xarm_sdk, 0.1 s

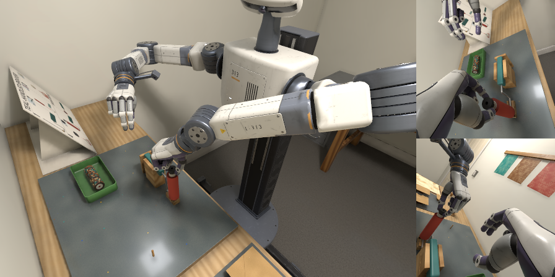R 502 -120 229, 29 50 -82, 41 71 57, 46, tips 15 16 125, 24 77 126, 7 77 126, -10 40 66, -22 39 59. L 472 62 168, 0 0 -100, -42 91 0, 7, tips 16 -31 124, 16 -63 125, 6 -44 70, -10 -40 63, -21 -40 57. Base. Camera 705 472 647, -52 -59 -62, -77 64 4
right.set_servo_cartesian([501.6, -120.3, 229.5, 145.0, 0.0, 149.9])
right.set_gripper_position(404)
right.move_thumb(14.8, 16.4, 124.6)
right.move_index(23.6, 77.0, 125.5)
right.move_middle(6.7, 77.2, 125.7)
right.move_ring(-10.1, 40.5, 66.0)
right.move_little(-21.6, 39.4, 59.3)
left.set_servo_cartesian([471.6, 61.9, 168.1, -180.0, -0.2, -155.1])
left.set_gripper_position(66)
left.move_thumb(15.9, -31.1, 124.1)
left.move_index(15.7, -63.2, 124.6)
left.move_middle(6.4, -44.0, 70.4)
left.move_ring(-10.0, -40.4, 63.4)
left.move_little(-21.1, -39.9, 57.2)
base.move(0.0, 0.0, 0.0)

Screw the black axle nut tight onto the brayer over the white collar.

right.set_servo_cartesian([501.5, -120.6, 229.6, 145.0, 0.0, 149.9])
right.set_gripper_position(405)
right.move_thumb(14.9, 16.3, 124.5)
right.move_index(23.6, 76.9, 125.6)
right.move_ring(-10.1, 40.5, 65.5)
right.move_little(-21.4, 39.3, 58.4)
left.set_servo_cartesian([471.6, 61.5, 168.3, -180.0, -0.2, -155.2])
left.set_gripper_position(0)
left.move_thumb(12.7, -45.5, 120.1)
left.move_index(18.2, -49.2, 120.7)
left.move_middle(6.4, -44.0, 70.6)
left.move_ring(-10.1, -40.4, 62.6)
left.move_little(-21.1, -40.0, 56.7)
base.move(0.0, -0.1, 0.0)
